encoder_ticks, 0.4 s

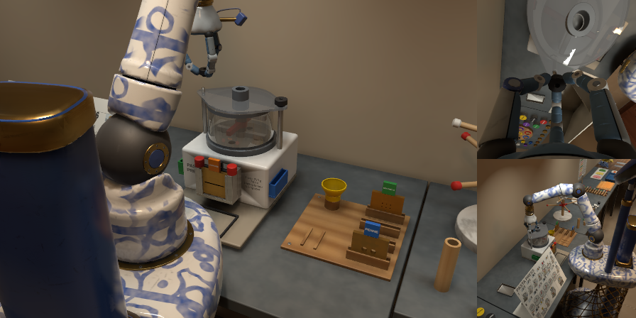R joints 27 26 43 90 -19 73 -140, 524 29 303, -1 -2 -100, -93 36 0, 22, tips 0 -18 145, 17 10 146, -16 10 145. Torso joints 572. Base. Camera -509 -299 654, 85 21 -48, 23 -97 -2
2359,2341,2538,3072,1828,2876,454,22,0,-18,145,17,10,146,-16,10,145,572,0,0,2048

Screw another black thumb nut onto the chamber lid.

2344,2356,2546,3082,1813,2859,428,7,0,3,133,-13,-8,124,13,-4,126,572,0,0,2048
